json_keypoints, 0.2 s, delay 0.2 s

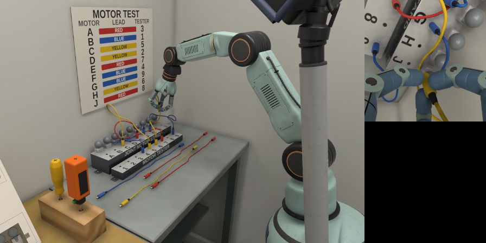R 609 -130 164, 32 0 -95, 95 2 32, 8, tips 0 -11 141, 12 5 132, -11 5 132. Base. Camera -106 853 587, 48 -79 -37, -85 -53 3
{"arm": {"points": [570.6, -129.6, 277.8, 595.4, -130.2, 159.5, 622.0, -129.7, 168.4], "thumb": [0.0, -10.6, 141.4], "index": [12.3, 5.3, 131.6], "middle": [-11.2, 4.5, 132.0]}, "base": [0.0, 0.0, 0.000]}

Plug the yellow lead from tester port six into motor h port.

{"arm": {"points": [582.2, -128.7, 231.0, 615.1, -130.0, 115.1, 633.8, -129.8, 122.2], "thumb": [0.0, -6.8, 139.2], "index": [-0.3, 0.8, 122.9], "middle": [1.6, 0.0, 122.2]}}
